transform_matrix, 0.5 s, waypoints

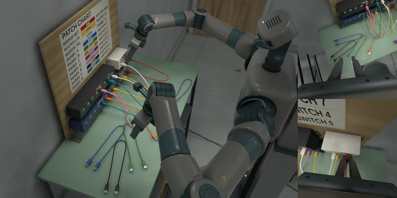R 755 -240 161, 40 0 -92, 0 -100 0, 14. L 471 337 259, 35 -10 -93, -26 -96 1, 36. Base. Camera 211 978 1054, 24 -70 -67, -94 -34 2
right matrix: 0.917 0.001 0.400 0.755 -0.001 -1.000 0.004 -0.240 0.400 -0.004 -0.917 0.161; gripper: 0.014
left matrix: 0.897 -0.263 0.355 0.471 -0.243 -0.965 -0.102 0.337 0.369 0.005 -0.929 0.259; gripper: 0.036
base: 0.000 0.000 0.000

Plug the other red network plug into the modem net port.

right matrix: 0.910 -0.001 0.415 0.755 -0.003 -1.000 0.005 -0.241 0.415 -0.006 -0.910 0.160; gripper: 0.029
left matrix: 0.897 -0.263 0.354 0.473 -0.243 -0.965 -0.102 0.337 0.368 0.005 -0.930 0.258
